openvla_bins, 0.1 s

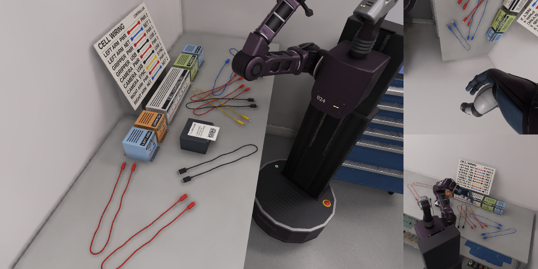R 361 -530 983, 64 -56 52, -60 6 80, 25, tips 12 21 104, 20 58 105, 5 58 106, -8 34 55, -18 33 50. Base. Camera 831, 0 -68 -73

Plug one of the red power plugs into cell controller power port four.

132 129 144 99 135 114 80 128 128 128 128 128 128 128 128 128 128 128 128 128 128 128 128 128 128
